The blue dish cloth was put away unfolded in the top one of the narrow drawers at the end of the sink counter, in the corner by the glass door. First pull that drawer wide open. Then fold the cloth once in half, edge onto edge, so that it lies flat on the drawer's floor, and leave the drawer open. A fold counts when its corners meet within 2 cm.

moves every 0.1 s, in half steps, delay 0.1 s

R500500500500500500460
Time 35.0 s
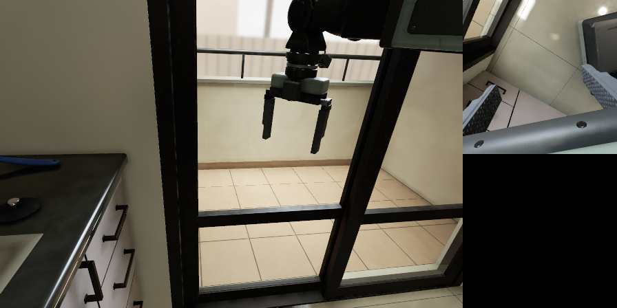C525 R536556388500600500582500442110e549489367

R487500501501498506460
R466498504504492512460
R445496506505488521500
R427492508505484528460
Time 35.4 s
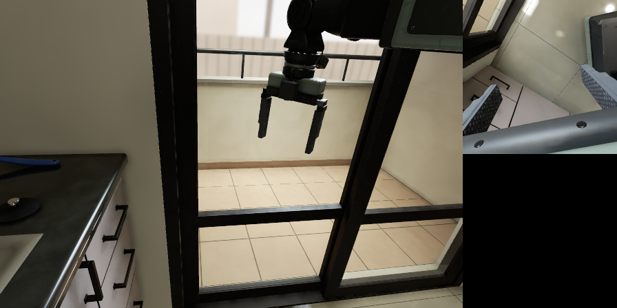C525 R531556389495600502584505445092e549489366

R418488510506482533463
R416482510506482533500
R414478509508480534500
R412474508508480534500
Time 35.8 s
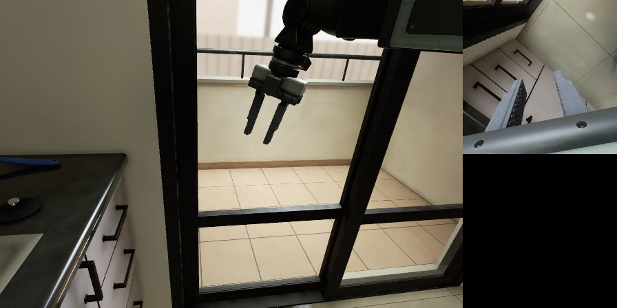C525 R515554390473596504586526457040e547489367

R412468508508480534500
R417464509508482534500
R417460509508482534500
R415456508506482533500
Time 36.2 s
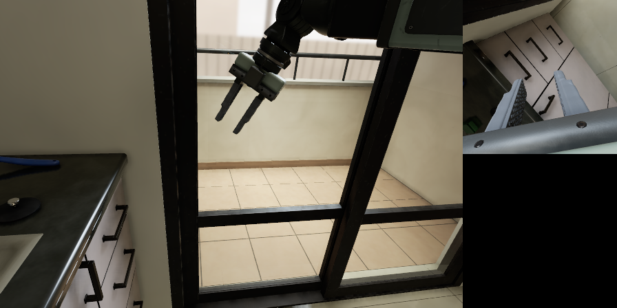C525 R497548392451587504583548471040e545489369

R415452508505480535500
R417448509507480536500
R418444507508482534500
R419442505508482534500
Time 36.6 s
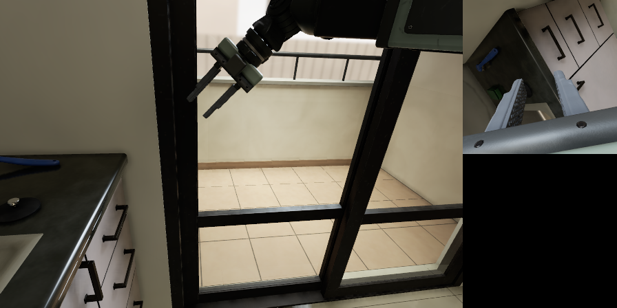C525 R479538394431573499572568484040e540489373

R416438506508480534500
R418436507508480534500
R419434505506482533500
R419432505505482535500
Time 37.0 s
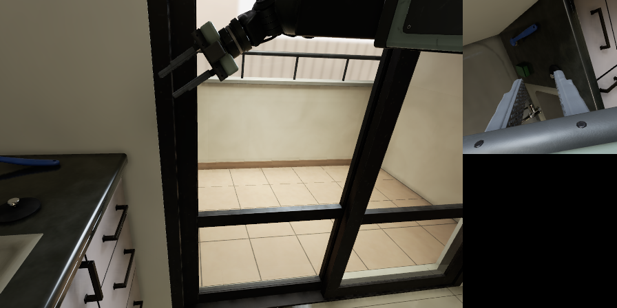C525 R462526395417555493555583498040e534489379

R429438505506484531500
R446450505505486525500
R468468500503492514500
R486484500502496508500
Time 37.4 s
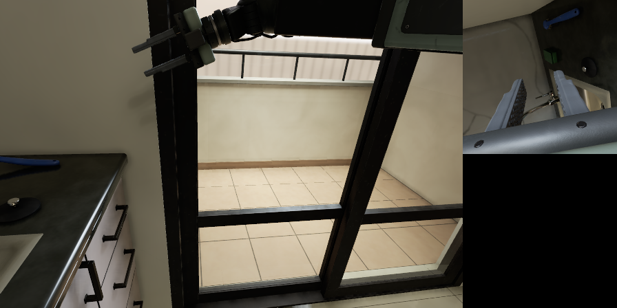C525 R449516396409539485539592506040e525489386

hold
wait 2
R502502501
R502506501e500506500
R500514500e500514500
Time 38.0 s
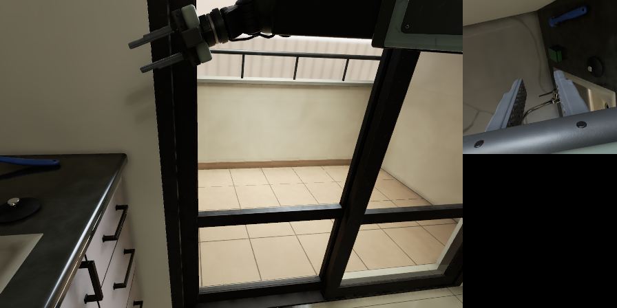C525 R448514396409537484537593507040e524489387

R500522500e500522500
R500528500e500526500
R500534500e500534500
R500540500e500540500
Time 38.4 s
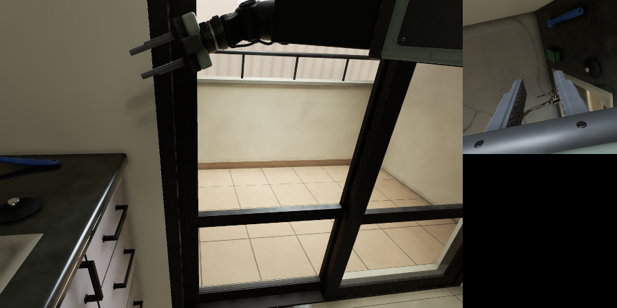C525 R448518396409537484537593507040e524494387

R500546500e498544499
R500552500e498546499
R500560500e496546499
R500558500e497546501
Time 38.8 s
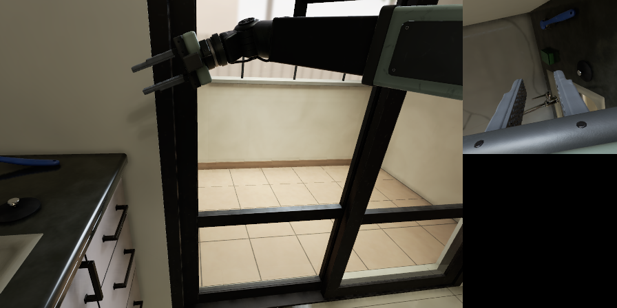C525 R448528396409537484537593507040e524503387

R500554500499500502500e498546499
R500554500e498546499
R500550500e500546500
R500552500e500546500
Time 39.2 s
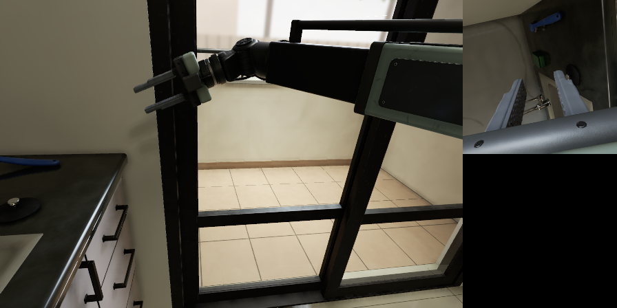C525 R448539396409539484538592507040e524513387

R500550500e500546500
R500552500e500546500
R500550500e501546498
R500552500e500546500
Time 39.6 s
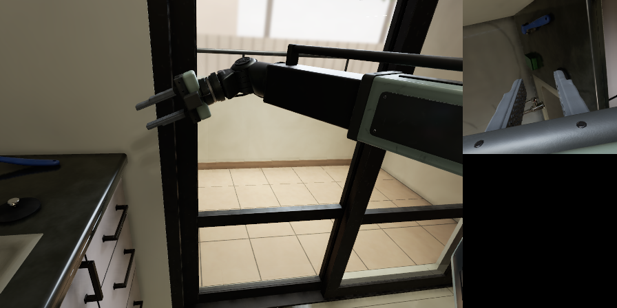C525 R448549396409539484538592507040e524523387

R500552500e500546500
R500552500e500546500
R501550498e501546498
R500550500e501546498
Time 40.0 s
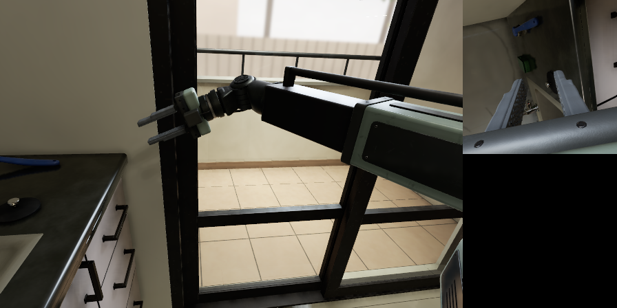C525 R448559396409539484538592507040e524533387

R500550500e500546500
R500552500e500546500
R500552500e500546500
R500550500e500546500
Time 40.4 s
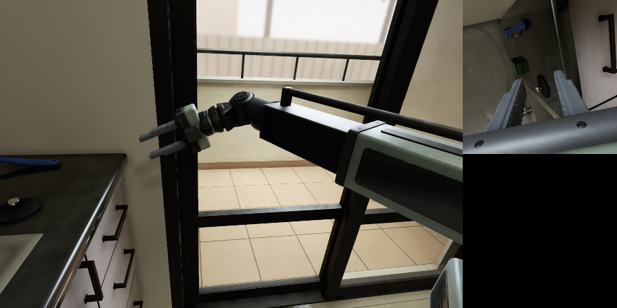C525 R448569396409539484538592507040e524543387

R500550500e500546500
R502550501e501546498
R502554501e500546500
R500552500e500546500
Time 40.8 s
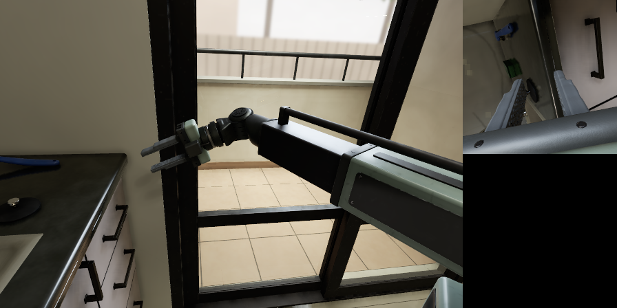C525 R448579396409539484538592507040e524553387

R500550500e500546500
R500550500e500546500
R500552500e500546500
R500552500e498546499
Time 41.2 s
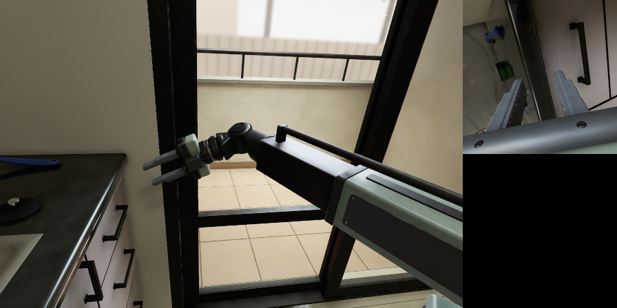C525 R448589396409539484538592507040e524563387

R500550500e500546500
R500550500e501546498
R500550500e500546500
R500552500e500546500
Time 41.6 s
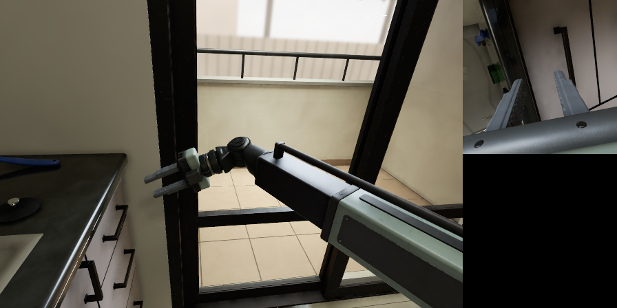C525 R448599396409539484538592507040e524573387

R500550500e501546498
R501546498e501546498
R500540500e503546499
R500532500e503540499
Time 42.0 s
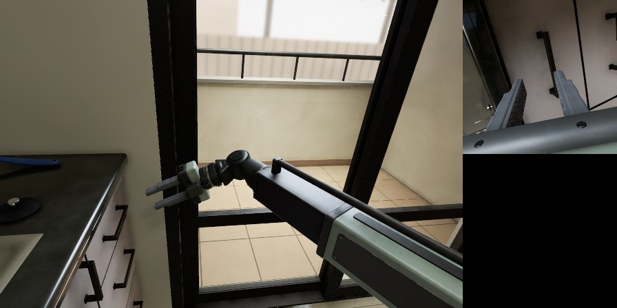C525 R448608396409539484538592507040e524583387

R500524500e502528501
R500516500e501518498
R502510501e500510500
hold
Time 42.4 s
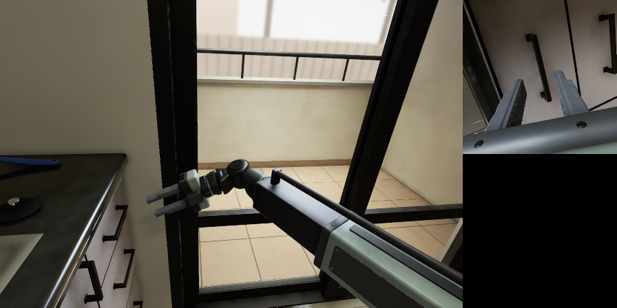C525 R448614396409537484537593506040e524589387

hold
hold
R483506493499500497500
R465512488502500494500
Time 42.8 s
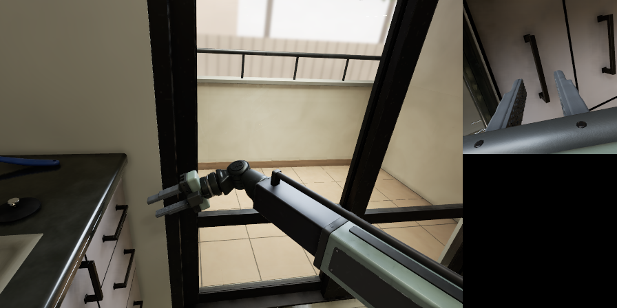C525 R448615396409538484537593506040e524589387

R447518481503500492500
R440522481502500489500
R437526479501500488500
R439526483502500487500
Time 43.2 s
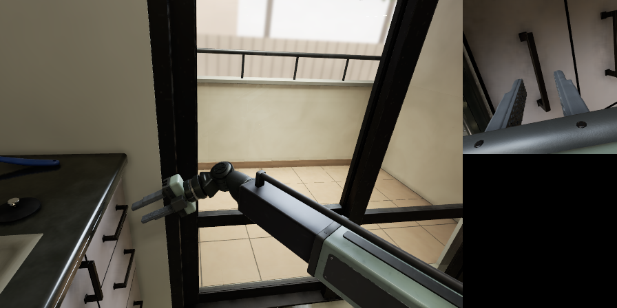C525 R437619392411544484543590508040e515589384

R449524487502500489500
R458522491502500489500
R470516494503500492500
R477512494502502494500
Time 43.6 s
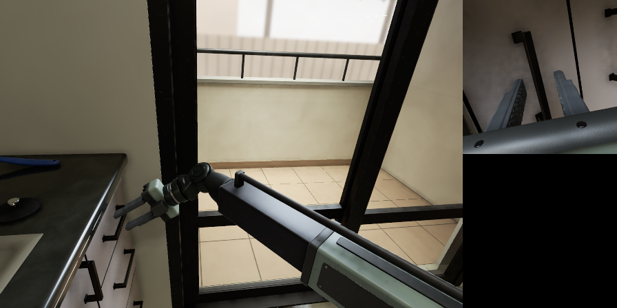C525 R426623390415551485550586509040e502589382

R488506497
hold
hold
R500500500500500500460
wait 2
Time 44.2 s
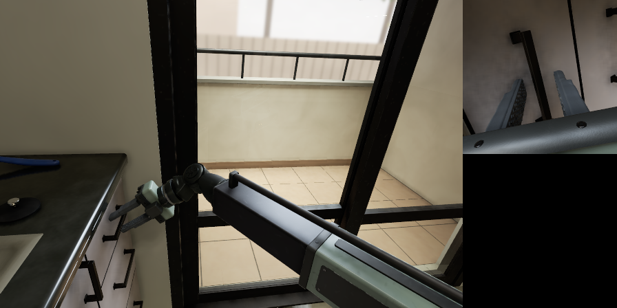C525 R424624389416552486551585509040e499589381

hold
hold
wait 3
R508500503
R519500503
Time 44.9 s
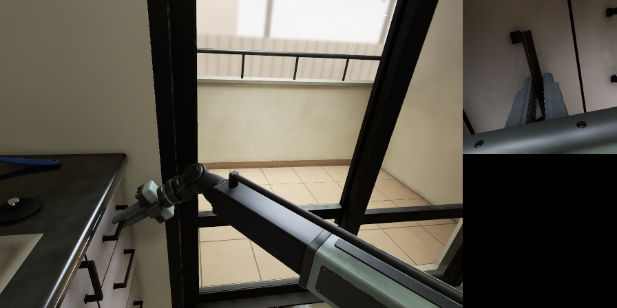C525 R424624389416552486551585509012e499589381

R539500507
R564500512
R596500519
R614500521
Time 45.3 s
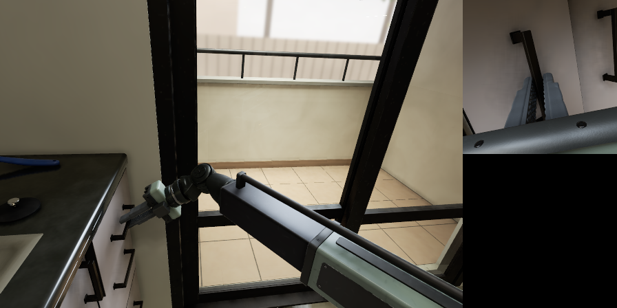C525 R432624391416552486551585509012e503589381

R612500520
R609500521
R609500521
R614500521
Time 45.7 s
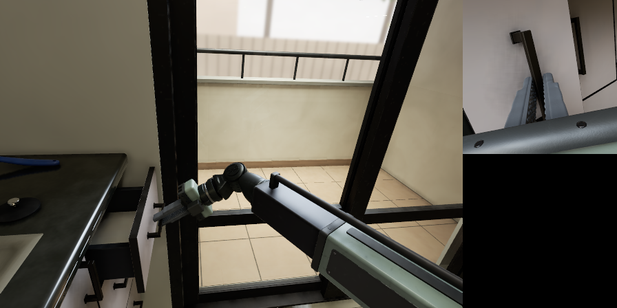C525 R454624394416552486551585509012e523589383

R611500522
R609500521
R609500521
R607500520
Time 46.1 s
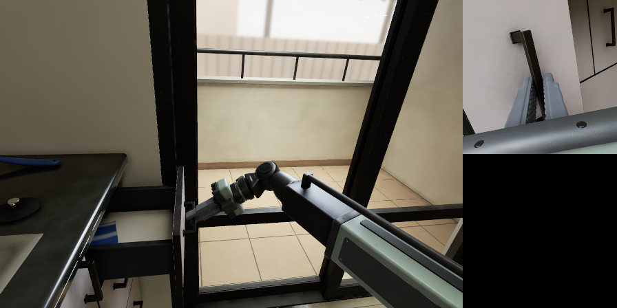C525 R476624398416552485551585509012e543589386

R609500521
R609500521
R609500521
R606500521
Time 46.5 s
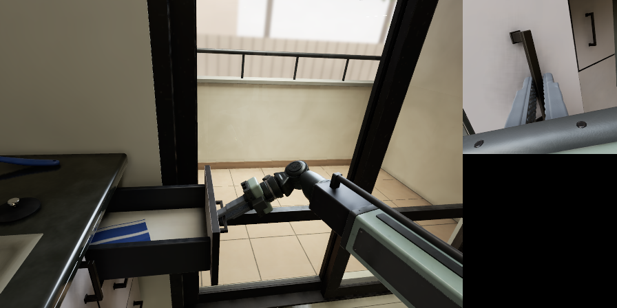C525 R498624402416552485551585509012e562589388

R597500520
R585500517
R566500513
R550500512
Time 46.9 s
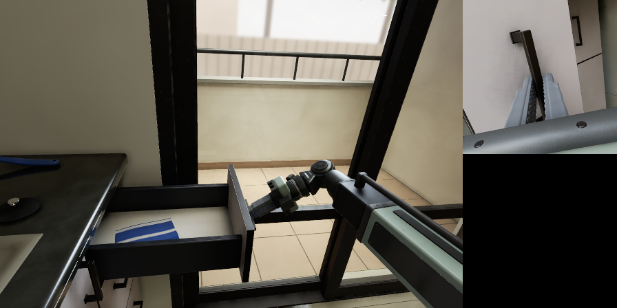C525 R517624405416552485551585509012e578589390

R532500507
R523500506
hold
R507500504
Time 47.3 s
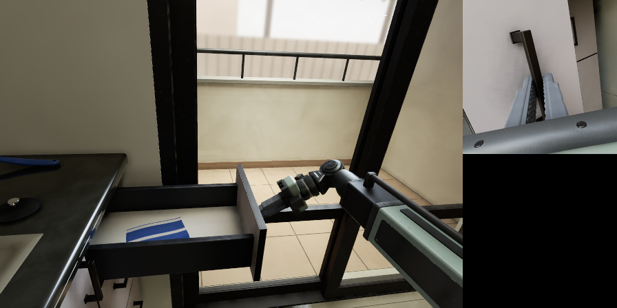C525 R523624406416552485552585509012e585589391

hold
hold
R500500500500500500500
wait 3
R500500500500500500528
hold
hold
